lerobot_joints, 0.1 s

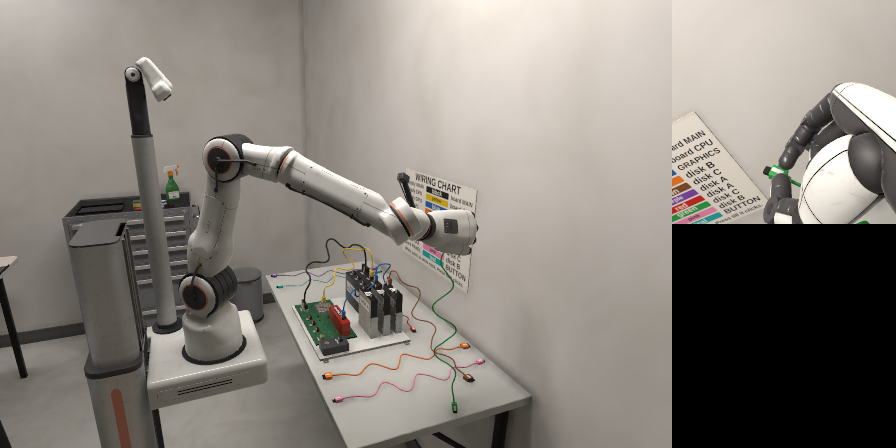R joints 38 9 103 64 65 -53, 679 -157 469, 43 77 -47, 89 -45 6, 0, tips 25 50 155, 26 79 157, 9 64 89, -15 61 79, -31 60 72. Torso joints 535. Base. Camera 27 -1048 814, 33 90 -29, 94 -35 -1
{"j1.pos": 38.2, "j2.pos": 9.5, "j3.pos": 103.1, "j4.pos": 63.7, "j5.pos": 64.9, "j6.pos": -52.7, "grip.pos": 0, "thumb_x.pos": 25.0, "thumb_y.pos": 50.0, "thumb_z.pos": 155.4, "index_x.pos": 25.8, "index_y.pos": 79.1, "index_z.pos": 157.5, "middle_x.pos": 9.3, "middle_y.pos": 64.0, "middle_z.pos": 89.1, "ring_x.pos": -14.8, "ring_y.pos": 61.4, "ring_z.pos": 78.8, "little_x.pos": -31.4, "little_y.pos": 60.0, "little_z.pos": 71.8, "t1.pos": 535.0, "forward.pos": 0.0, "left.pos": 0.0, "turn_left.pos": 0.0}

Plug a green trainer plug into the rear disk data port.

{"j1.pos": 30.9, "j2.pos": 7.2, "j3.pos": 103.7, "j4.pos": 57.9, "j5.pos": 54.1, "j6.pos": -45.6, "grip.pos": 0, "thumb_x.pos": 27.6, "thumb_y.pos": 68.0, "thumb_z.pos": 146.3, "index_x.pos": 28.8, "index_y.pos": 63.6, "index_z.pos": 148.9, "middle_x.pos": 9.3, "middle_y.pos": 64.0, "middle_z.pos": 88.3, "ring_x.pos": -15.2, "ring_y.pos": 61.7, "ring_z.pos": 78.3, "little_x.pos": -31.3, "little_y.pos": 59.8, "little_z.pos": 71.2, "t1.pos": 535.0, "forward.pos": -0.1, "left.pos": -0.1, "turn_left.pos": 0.0}
